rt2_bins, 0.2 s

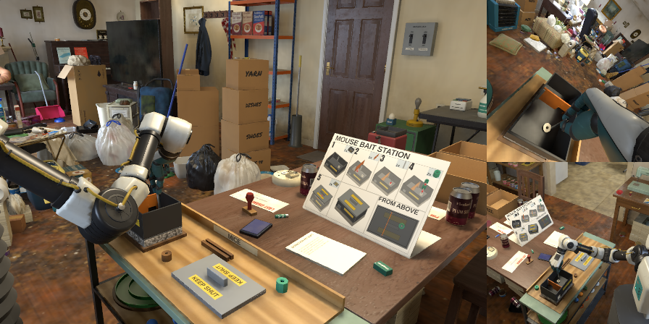R 489 -342 160, 1 0 -100, 57 82 0, 0, tips 15 38 124, 17 54 126, 6 44 65, -10 42 58, -22 42 52. Base. Camera -477 -827 600, 93 21 -32, 23 -97 1

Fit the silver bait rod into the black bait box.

0 128 128 114 128 128 128 254 128 128 128 128 128 128 128 128 128 128 128 128 128 128 128 128 128 128
